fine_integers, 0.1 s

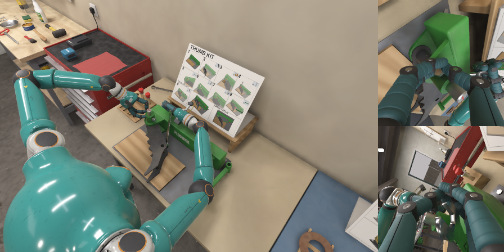R 551 212 170, -1 100 0, 49 0 -87, 0, tips 0 -3 144, 12 4 148, -12 6 147. L 471 271 129, 43 -43 -79, 72 -36 59, 0, tips 0 9 144, 12 3 141, -12 -16 147. Base. Camera 60 -404 900, 48 44 -75, 68 -73 0
55130,21155,17009,-15320,-4099,-3993,0,0,-258,14393,1151,450,14762,-1152,634,14651,47145,27149,12867,21669,12470,2238,0,0,883,14362,1152,321,14140,-1152,-1641,14669,0,0,0

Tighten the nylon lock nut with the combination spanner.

55469,21193,16546,-15419,-3639,-3553,3,0,-201,14310,1152,141,14648,-1152,498,14594,47201,27285,12784,21576,12532,2334,0,0,-1225,13162,1152,1228,13569,-1152,941,13476,4,8,0
